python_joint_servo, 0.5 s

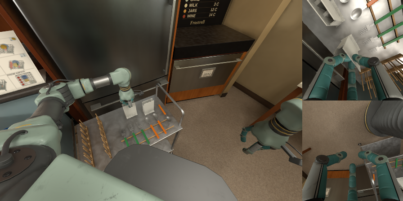R joints 80 61 -83 124 -131 111 116, 402 -289 440, 0 0 -100, 0 100 0, 34, tips 0 -25 146, 22 12 146, -21 12 147. L joints 61 51 -71 92 105 -105 118, 505 331 328, 0 0 -100, -69 -73 0, 2, tips 0 7 146, 8 -7 144, -7 -7 145. Torso joints 357. Base. Head 20 48. Camera 100 27 915, 63 23 -74, 34 -94 0
right.servo_j([1.392, 1.066, -1.441, 2.156, -2.291, 1.939, 2.020])
right.gripper.move(0.034)
right.move_thumb(0.000, -0.025, 0.146)
right.move_index(0.022, 0.012, 0.146)
right.move_middle(-0.021, 0.012, 0.147)
left.servo_j([1.064, 0.883, -1.236, 1.603, 1.826, -1.827, 2.066])
left.gripper.move(0.002)
left.move_thumb(0.000, 0.007, 0.146)
left.move_index(0.008, -0.007, 0.144)
left.move_middle(-0.007, -0.007, 0.145)
torso.move(0.357)
base.move(0.000, 0.000, 0.000)
head.move(0.349, 0.836)

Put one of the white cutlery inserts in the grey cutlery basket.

right.servo_j([1.391, 1.065, -1.441, 2.155, -2.292, 1.938, 2.020])
right.move_index(0.022, 0.013, 0.147)
right.move_middle(-0.022, 0.012, 0.147)
left.servo_j([1.236, 0.922, -1.246, 1.681, 2.046, -2.017, 2.206])
left.gripper.move(0.000)
left.move_thumb(0.000, -0.005, 0.139)
left.move_index(0.004, 0.004, 0.139)
left.move_middle(-0.002, 0.005, 0.139)
